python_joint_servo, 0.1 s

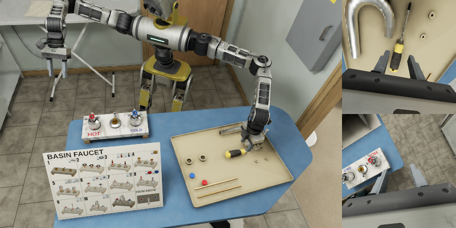R joints 139 64 -124 102 -78 70 20, 498 -318 296, 46 12 -88, 24 -97 0, 52. L joints 81 86 -90 79 -89 82 121, 373 570 80, 0 0 -100, 79 61 0, 45. Torso joints 432. Base. Camera 1108 426 1040, -61 -20 -76, -36 93 5
right.servo_j([2.422, 1.124, -2.159, 1.786, -1.365, 1.224, 0.357])
right.gripper.move(0.052)
left.servo_j([1.419, 1.495, -1.562, 1.380, -1.555, 1.431, 2.113])
left.gripper.move(0.045)
torso.move(0.432)
base.move(0.000, 0.000, 0.000)

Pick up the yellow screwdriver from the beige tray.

right.servo_j([2.422, 1.125, -2.159, 1.787, -1.365, 1.224, 0.357])
left.servo_j([1.419, 1.494, -1.562, 1.380, -1.556, 1.432, 2.114])
base.move(0.000, 0.000, -0.001)
